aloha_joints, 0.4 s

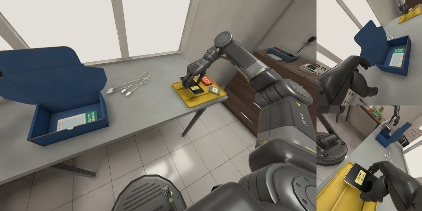R joints 94 66 -70 70 120 -97 -84, 509 -418 75, 0 0 -100, -3 100 0, 67, tips 15 6 125, 24 88 126, 6 88 125, -10 41 57, -21 40 52. L joints 94 86 -65 103 117 -59 -30, 504 362 165, 19 -18 -97, -70 67 -26, 65, tips 15 -7 124, 24 -87 125, 7 -87 125, -10 -41 67, -21 -39 60. Torso joints 140. Base. Head -24 40. Camera 185 -35 446, 53 -31 -79, -40 -91 9
[1.634, 1.493, -1.129, 1.799, 2.041, -1.024, -0.522, 0.68, 0.015, -0.007, 0.124, 0.024, -0.087, 0.125, 0.007, -0.087, 0.125, -0.010, -0.041, 0.067, -0.021, -0.039, 0.060, 1.639, 1.149, -1.225, 1.215, 2.086, -1.689, -1.464, 0.70, 0.015, 0.006, 0.125, 0.024, 0.088, 0.126, 0.006, 0.088, 0.125, -0.010, 0.041, 0.057, -0.021, 0.040, 0.052, 0.140, 0.000, 0.000, 0.000, -0.420, 0.699]

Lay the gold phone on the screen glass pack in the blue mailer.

[1.633, 1.493, -1.129, 1.799, 2.042, -1.024, -0.523, 0.68, 0.015, -0.006, 0.124, 0.023, -0.087, 0.125, 0.006, -0.087, 0.125, -0.010, -0.041, 0.066, -0.020, -0.039, 0.059, 1.683, 1.207, -1.248, 1.523, 2.068, -1.433, -1.026, 0.54, 0.016, 0.023, 0.124, 0.023, 0.081, 0.126, 0.006, 0.078, 0.124, -0.010, 0.042, 0.056, -0.021, 0.041, 0.051, 0.140, 0.000, 0.000, 0.000, -0.420, 0.699]
